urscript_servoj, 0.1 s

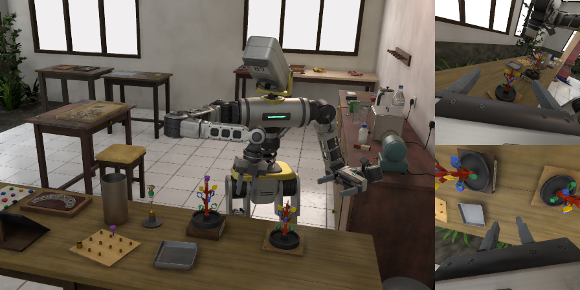R joints 95 44 -95 119 -94 96 74, 388 -181 1018, 8 -18 -98, 0 98 -18, 36. L joints -4 18 13 116 -80 80 -64, 380 146 1016, 29 -95 -9, -96 -30 0, 110. Torso joints 461. Base. Camera 1675 -481 1649, -93 14 -33, 14 99 2
servoj([1.6636, 0.7755, -1.6505, 2.0804, -1.6467, 1.6773, 1.2872]) # right
rq_move(171) # right
servoj([-0.0719, 0.3224, 0.2252, 2.0229, -1.3917, 1.3886, -1.1148]) # left
rq_move(0) # left
set_torso([0.461])
set_base([0.000, 0.000, 0.0000])

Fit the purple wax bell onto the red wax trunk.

servoj([1.6744, 0.8838, -1.6687, 2.0821, -1.6558, 1.7169, 1.0482]) # right
set_base([0.000, 0.000, -0.0002])
